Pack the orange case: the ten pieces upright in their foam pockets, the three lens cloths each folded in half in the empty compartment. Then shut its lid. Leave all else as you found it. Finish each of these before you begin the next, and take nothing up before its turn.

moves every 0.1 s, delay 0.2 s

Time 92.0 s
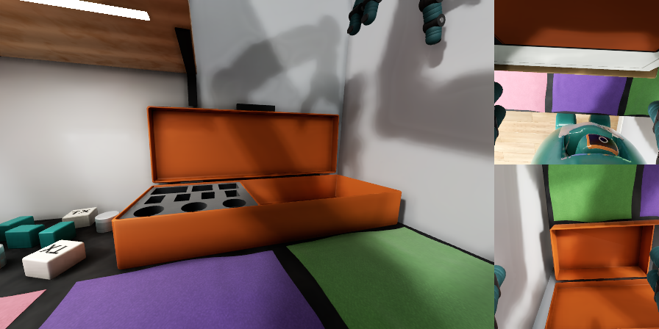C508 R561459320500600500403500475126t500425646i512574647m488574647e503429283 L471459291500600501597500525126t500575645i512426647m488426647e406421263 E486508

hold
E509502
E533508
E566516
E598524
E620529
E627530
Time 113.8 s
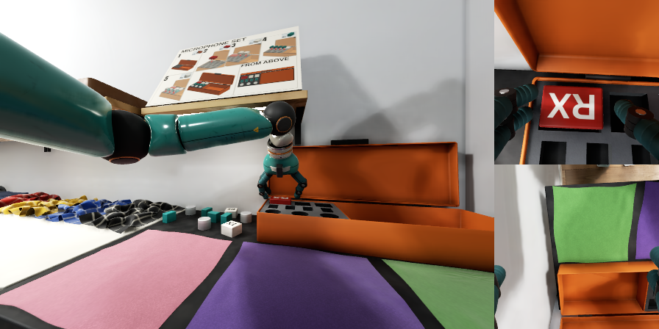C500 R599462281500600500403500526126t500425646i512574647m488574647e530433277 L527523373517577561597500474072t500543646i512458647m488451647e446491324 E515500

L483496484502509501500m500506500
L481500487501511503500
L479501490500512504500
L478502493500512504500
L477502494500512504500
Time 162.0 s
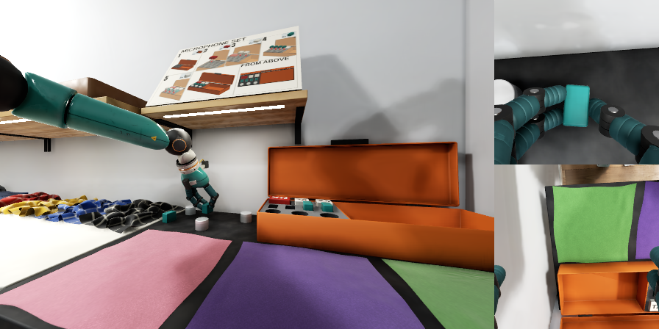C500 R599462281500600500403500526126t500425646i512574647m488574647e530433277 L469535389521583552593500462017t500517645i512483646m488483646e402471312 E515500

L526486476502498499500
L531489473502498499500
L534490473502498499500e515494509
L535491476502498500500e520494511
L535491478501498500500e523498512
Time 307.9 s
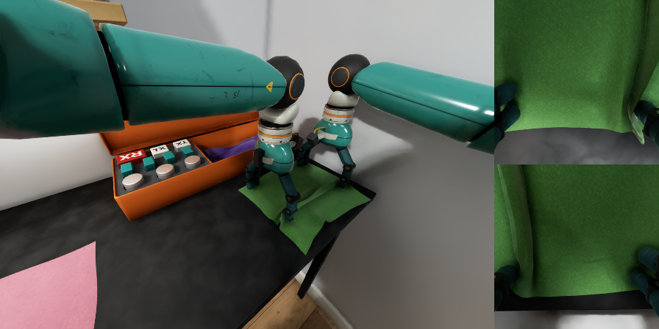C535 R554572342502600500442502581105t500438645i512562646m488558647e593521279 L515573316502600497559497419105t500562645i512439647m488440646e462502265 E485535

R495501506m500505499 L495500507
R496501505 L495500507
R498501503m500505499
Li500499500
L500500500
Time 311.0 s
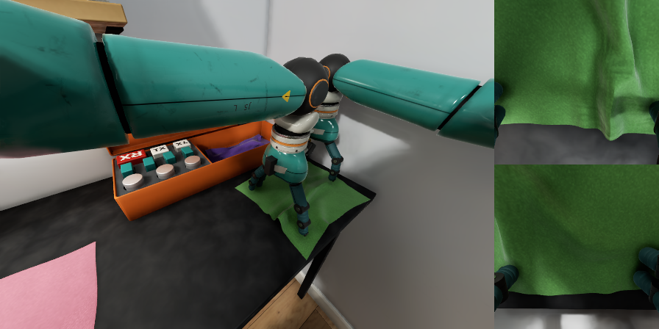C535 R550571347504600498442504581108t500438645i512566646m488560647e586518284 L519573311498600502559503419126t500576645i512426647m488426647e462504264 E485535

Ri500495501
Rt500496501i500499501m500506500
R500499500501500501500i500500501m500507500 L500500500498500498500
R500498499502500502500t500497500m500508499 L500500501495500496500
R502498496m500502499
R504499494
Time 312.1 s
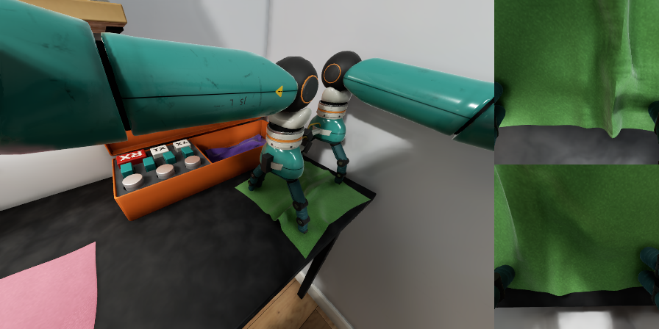C535 R553571344503600500441502581114t500434645i512565647m488565646e592520280 L518572312502600498559497419126t500575645i512426647m488426647e462504264 E485535

R505501492 L497501503
R506500492 L497500504
R506500493 L497500504
R506500493 L498500503
R505501492 L498500503
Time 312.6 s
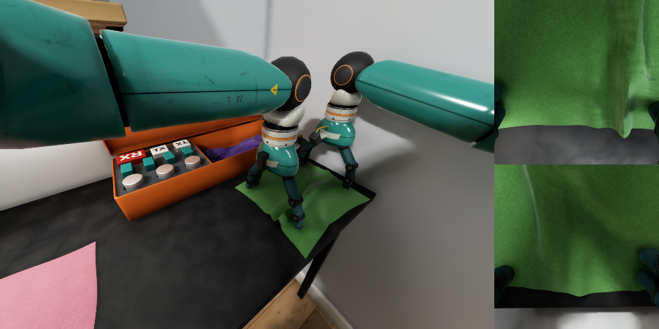C535 R556571339503600500441502581114t500434645i512565647m488565646e596522277 L517572314502600498559497419126t500575645i512426647m488426647e462503265 E485535

R505500492 L497500504
R506500492 L497500504
R506500493 L499498502
R505500493 L500496501
L500497500
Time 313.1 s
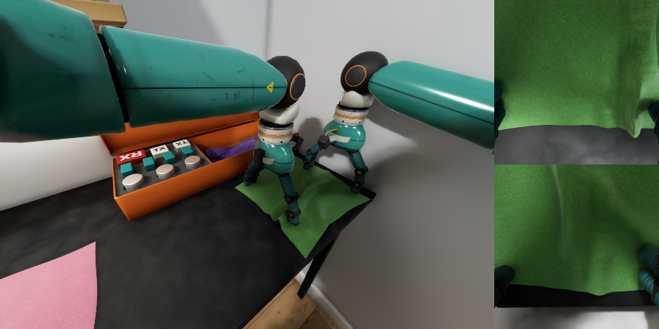C535 R559571335503600500441502581114t500434645i512565647m488565646e600523274 L515572315502600498559497419126t500575645i512426647m488426647e462502265 E485535

R501500499
R500500500
hold
L500500499t500495500i500504500m500505500
L503500495t500494500i500505500
L506500491t500494500i500505500m500505500
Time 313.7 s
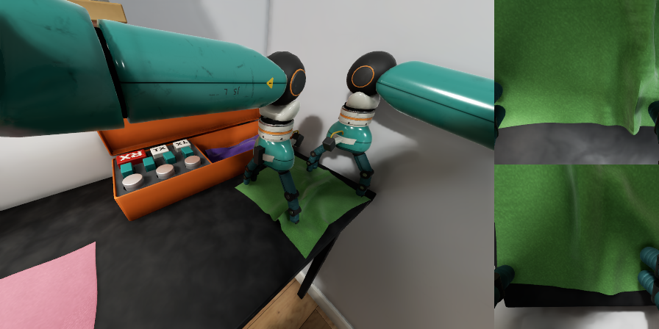C535 R560571334503600500441502581114t500434645i512565647m488565646e601523273 L515571315502600498559497419126t500575645i512426647m488426647e462502265 E485535

L508500490t500496500i500504500m500504500
L508500490t500497500i500504500m500504500
L508501489t500497502i500503501m500503501
L507501489t500499500i500502499m500502499
L508500489t500496502i500503501m500504501
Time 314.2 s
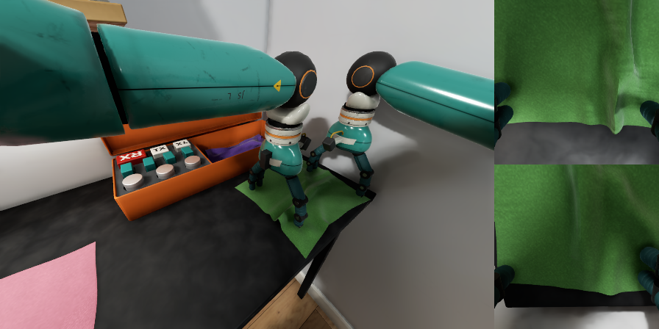C535 R560571334503600500441502581114t500434645i512565647m488565646e601523273 L519571311502600498559497419115t500567645i512434647m488434647e461504264 E485535

L507500490t500500499i500500499m500500499
L504500494t500495501i500503501m500503501
L501500498t500501499i500499499m500498499
hold
Lt500503499
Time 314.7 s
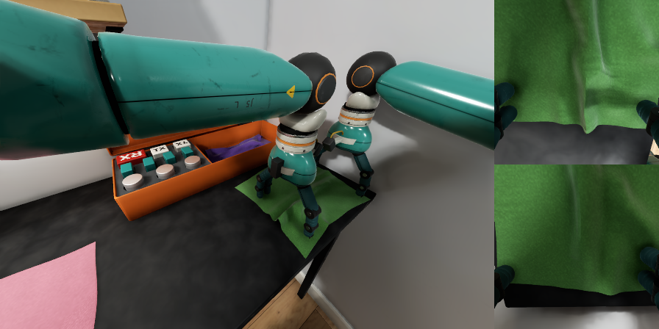C535 R560571334503600500441502581114t500434645i512565647m488565646e601523273 L522571306502600498559498419109t500563646i512437647m488437647e461505264 E485535

Li500499500m500499500
L502500498
L503500496e502504498
R501500500 L505501495499501500500e502505497
R501501500 L505501494e502503499
L504501494e501502499
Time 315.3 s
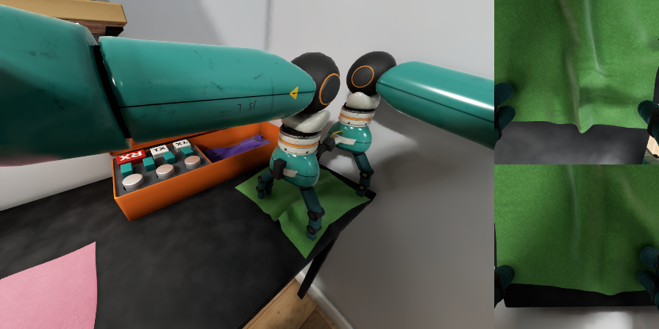C535 R560571334503600500441502581114t500434645i512565647m488565646e601523273 L523571305502600497558497419113t500566646i512435647m488435647e462506263 E485535

L504500495
R500501500 L503502495499500499500
R500503500 L502503496
R500503500 L502503498
R500503500 L501503499
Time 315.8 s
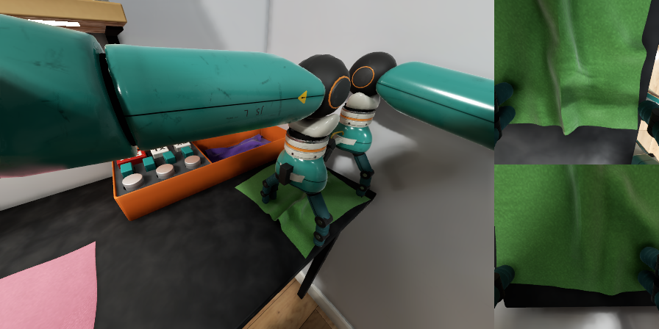C535 R560571334503600500441502581114t500434645i512565647m488565646e601523273 L525572302503600496558496419113t500566646i512435647m488435647e462507263 E485535

hold
L500502500
R500501500 Lm500501500
Li500501500
hold
L499502502m500502500
L498502504
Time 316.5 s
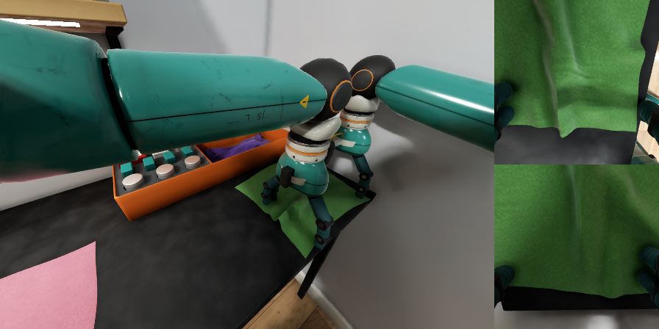C535 R560572334502600500441502581114t500434645i512565647m488565646e601524273 L525572302502600497558496419114t500566645i512435646m488434646e463507263 E485535

L497502505m500501501
L496502505
Ri500499500 L496502506
L495502507i500496500
L496503506i500498500m500496499
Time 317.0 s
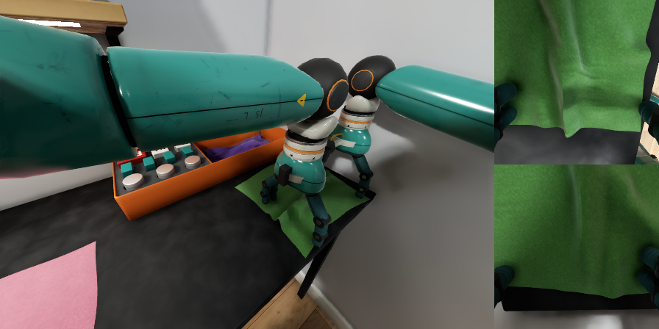C535 R560572334502600500442501581114t500434645i512565647m488565646e601524273 L524572303502600497558497419111t500566645i512438647m488438647e462506263 E485535

L495503506m500493499
L495503507m500490498
L495503507m500488498
Ri500498500 L495503506m500487497
L494503506m500487497
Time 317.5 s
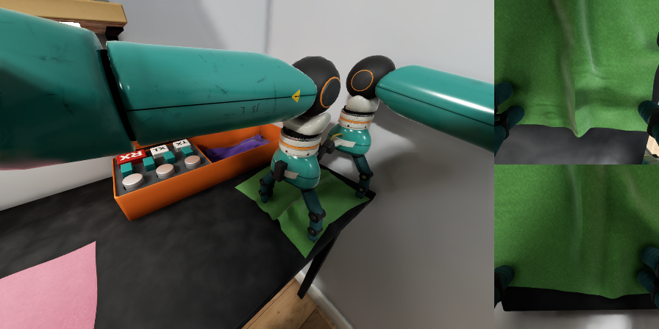C535 R560572334502600500441502581114t500434645i512565646m488565646e601524273 L523572306502600497558496419110t500566646i512435647m488442648e463505264 E485535

Lm500488497
hold
Lm500497499
Lm500501500
Ri500500501 Lm500505501
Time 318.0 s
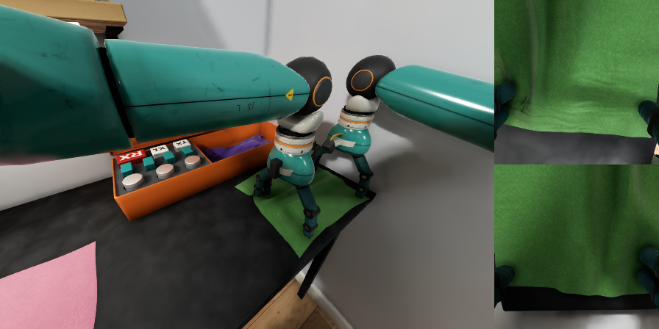C535 R560572334502600500441502581114t500434645i512564646m488565646e601524273 L522572307502600497558496419116t500566645i512437647m488429645e462505264 E485535

Rt500504500i500494500m500495500 Lt500496500i500502500m500508502
Rt500512500i500487500m500487500 Lt500489500i500511500m500516502
R500500501499500499500t500512500 Lm500515501
Rt500509500i500487500m500487500 Lt500492500i500512500m500513500
Rt500505500i500487500m500487500 Lt500495500i500512500m500513500
R500501499499500500500t500504500i500487500m500487500 Lt500496500i500513500m500513500
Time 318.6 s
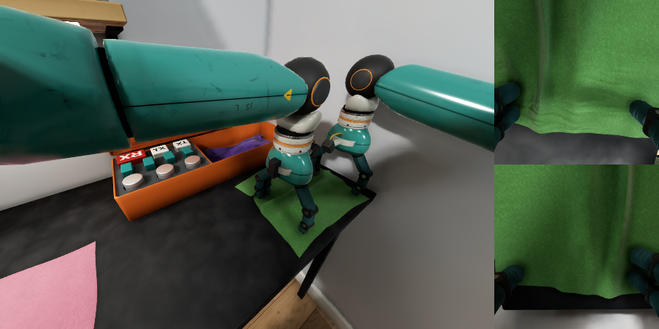C535 R560572334503600499441502581091t500445645i512553646m488554646e601523273 L521572308502600497558497419096t500556645i512443646m488443646e462505264 E485535

Rt500505500i500487500m500487500 Lt500495500i500513501m500514501
Rt500508500i500487500m500487500 Lt500494500i500513501m500514501
Rt500509500i500488500m500488500 Lt500493500i500513501m500513501
Rt500509500i500495500m500495500 Lt500493500i500512500m500512500
Rt500508500i500495500m500495500 Lt500493500i500512500m500512500
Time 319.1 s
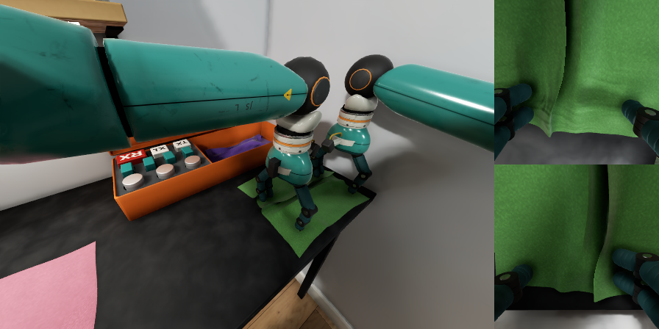C535 R560572334503600499441503581066t500454645i512536646m488539646e601523273 L521572308502600497558497419076t500548646i512454647m488455647e462505264 E485535

Rt500510500m500495500 Lt500493500i500512500m500511500
Rt500505500 Lt500493500m500505500
Rt500505500 Li500505500m500505500
Rm500495500 Lt500495500i500500499m500505500
Rt500501500m500499500 Lt500495500
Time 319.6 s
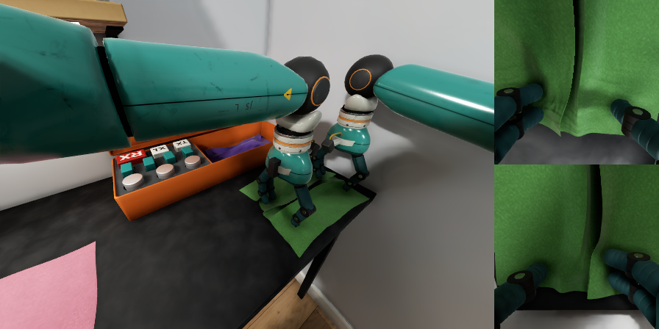C535 R560572334503600499441503581053t500465645i512532646m488537646e601523273 L521572308502600497558497419059t500538646i512461647m488462647e462505264 E485535

Rt500505499i500496500m500495500 Lm500501500
Rt500501500i500499500m500497500 Lt500496499i500504500m500505499
Rt500504499i500497500 Lt500499500m500501500
Rt500499500i500501500m500495500 Li500505500m500501500
Rm500494500 L501502499i500505500
Rm500494500 Lt500495499i500503500m500504500
R501502500m500494500 Lt500488497i500508499m500509499
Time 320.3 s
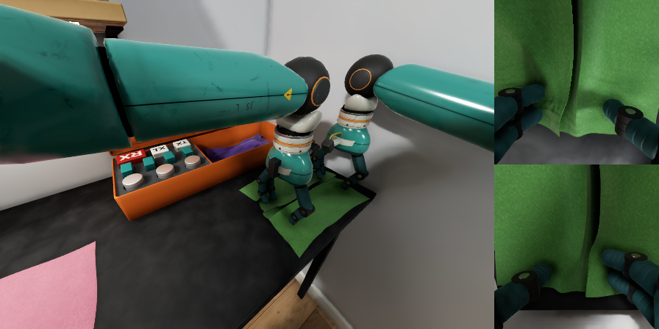C535 R560572334503600499441503581047t500469645i512531646m488536646e601523273 L521572307502600497558496419053t500533645i512464646m488461646e462505264 E485535

Rm500494500 Lt500501500i500503500m500505500
Lt500504501m500505500
Rm500494500 L501502499t500502501m500501500
Lt500503501m500506501
Rm500494500 Li500501501
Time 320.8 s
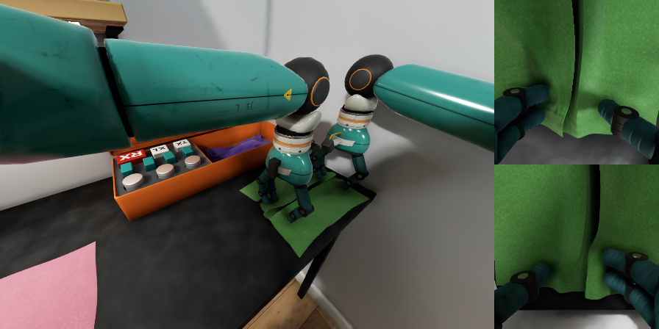C535 R560572334503600499441503581048t500468645i512531646m488533647e601523273 L521572308502600497558496419048t500531645i512467646m488463646e462505264 E485535

R500502500 L500502500500500500500m500508501
R500502501 L500503501t500501500m500508500
R499502502500501500500 L499503501500500500500m500508500
R499502502 L499503501i500499500m500508500
R499502502 L499502502500500500500
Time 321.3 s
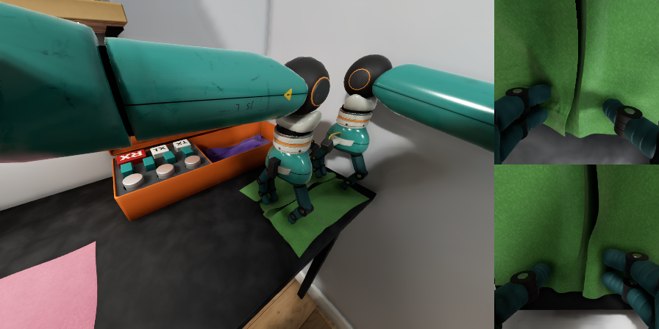C535 R559572334503600499442502581046t500468645i512531646m488530647e601523274 L521572308501600498558498419048t500533646i512470647m488466647e462505264 E485535

R499501502m500498500 L499502502
R500501502500500500500m500499500
Rm500501500
Ri500501501m500503500 Lm500504499
Rm500504500 Lm500503499
Rt500503500i500497500m500496500 Lt500496500i500504500m500507499
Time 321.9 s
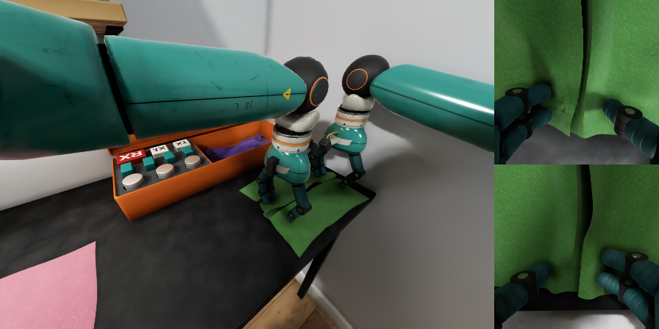C535 R559572335503600500442502581045t500468645i512531646m488527646e600523274 L520572309501600498558498419046t500533646i512469647m488470647e462505264 E485535

R499501501t500511500i500489500m500489500 L500502501t500488500i500512500m500512500
R499501502i500488500 L499502502500500500500t500488500m500511500
R498501503t500511500i500488500m500490500 L499502502t500488500i500512500m500504501
R498501502t500504500i500495500m500495500 L499502501t500494499i500498499m500504500
R499501502t500504500i500495500m500497500 L499502501t500499499i500503499m500501500
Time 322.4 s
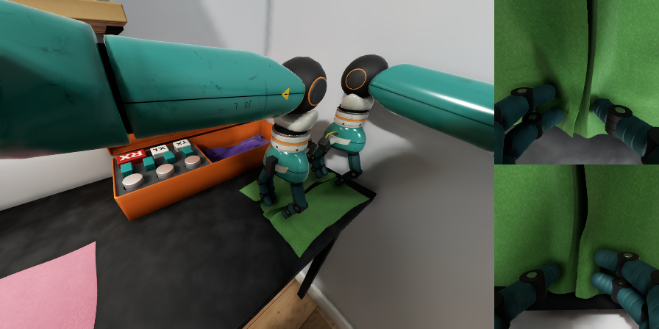C535 R558572336502600500442502581025t500478645i512522647m488519646e599523275 L520572310501600499558499419025t500521646i512475647m488482646e462504264 E485535

R499501502t500500501i500499500m500499500 L499502502t500494498i500508498m500507498
R498501502t500506498i500494498m500496498 L498502502500500500500t500488496i500513498m500510497
R498501503t500512496i500490497m500491497 L498501502t500485494i500514496m500512496
R498501503t500516494i500488496m500488496 L498501503t500488495i500511497m500510497
R498501503501500501500i500490497 L498500503i500508498m500507498
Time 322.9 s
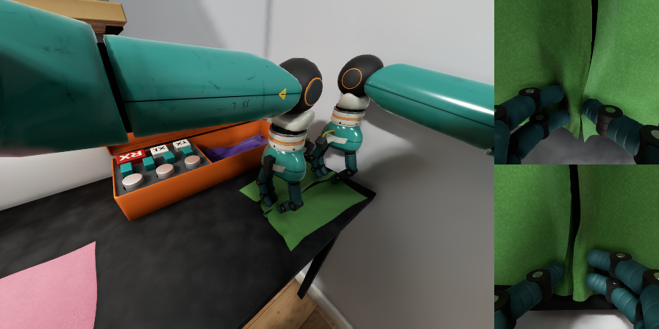C535 R557572337503600499442502581012t500485644i512515645m488513645e598523276 L519573311501600499558499419004t500509642i512485645m488491644e462504264 E485535

R498500502m500494498 L498500502t500497499i500504499m500504499
R498500502t500500501i500498501m500498501 L498501502t500499501i500501500m500502500
Rt500497503i500502502m500501502 L499501502t500501502i500499501m500500501
Rt500496503i500503502m500502502 Lt500502502i500498501m500499501
hold
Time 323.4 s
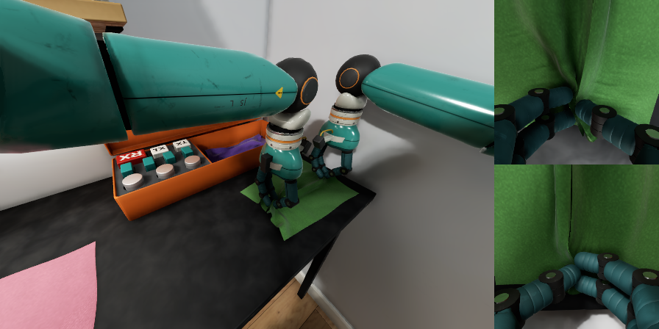C535 R557572339502600500442501581000t500494641i512507644m488505644e597523276 L518573312501600499558499419001t500508642i512488644m488492645e462504264 E485535

Rt500491503i500507502m500510502 Lt500502501i500498501m500499501
R500501500m500509502 Lt500502501
Rt500493502 Lt500502501i500498501m500499501
Rt500495502 Li500498501m500499501
Rt500495501
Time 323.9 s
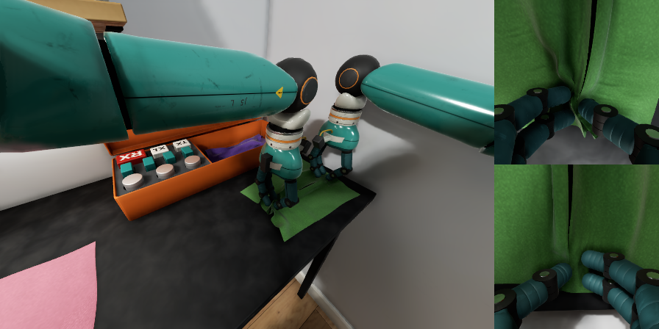C535 R557572339502600500442501581011t500486645i512514646m488514646e597523276 L518573312501600499558499419005t500511644i512486645m488491646e462504264 E485535

Rt500495501 Lt500501501
hold
Ri500501500
Rt500497501
hold
Rt500489501i500509500m500510500 Lt500498499i500502500m500501500
R500501500498500499500t500478500i500517500m500521499 Lt500493497i500506498m500505498
R500501500498500498500t500467498i500524500m500532498 Lt500487494i500510497m500509496
R499500501498500498500t500470497i500525500m500533498 L500500500t500487494i500510496m500511495
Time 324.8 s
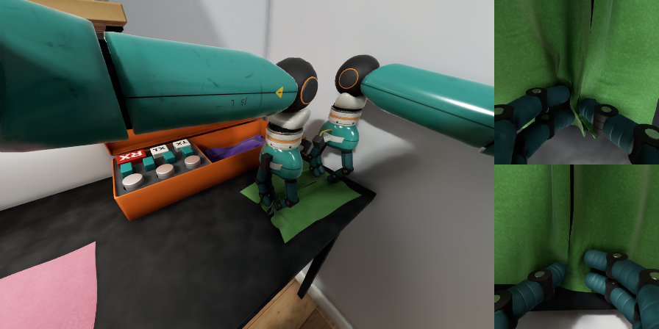C535 R557572339502600500442501581023t500478646i512518646m488518646e597522277 L518573312501600499558499419004t500510645i512486646m488492646e462504264 E485535

R499500501498500499500t500490500i500524500m500527498 Li500508497
Ri500519499m500512499 L499499500
Rt500502501i500507500m500499501 Lt500489495
R500502501t500507500i500493500m500489502 L500499500
R499502502t500514499i500483500m500483501
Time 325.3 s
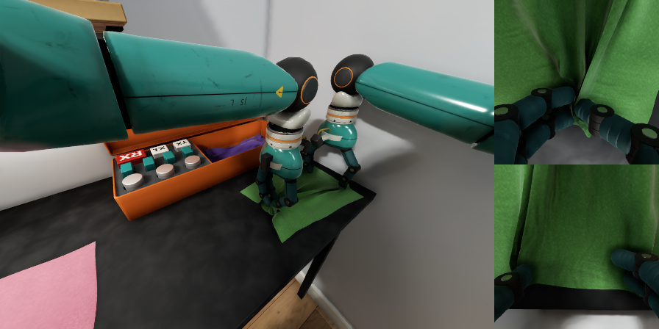C535 R556572338504600497442505581077t500454645i512543645m488552644e595522278 L518573312501600499558499419000t500507643i512490645m488492646e462504264 E485535

Rt500517498i500481499m500482500
Ri500485499m500483500 Li500508497
R501501499i500490500m500487500
R501501500t500503500m500490500
Rt500500501
